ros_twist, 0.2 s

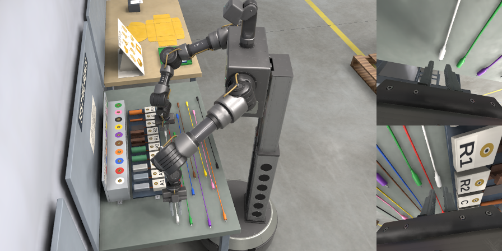R 465 -105 56, 6 -28 -96, 97 23 -1, 18. L 333 469 58, -10 43 -90, -98 -22 0, 26. Base. Camera 166 1402 1494, 8 -73 -68, -100 -9 -2

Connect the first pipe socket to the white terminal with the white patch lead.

right_twist: {linear: {x: 0.000, y: 0.000, z: -0.076}, angular: {x: 0.00, y: -0.04, z: 0.00}}
right_gripper: {position: 0.018}
left_twist: {linear: {x: -0.009, y: 0.000, z: -0.082}, angular: {x: 0.00, y: 0.00, z: 0.00}}
left_gripper: {position: 0.026}
cmd_vel: {linear: {x: 0.000, y: 0.000}, angular: {z: 0.00}}
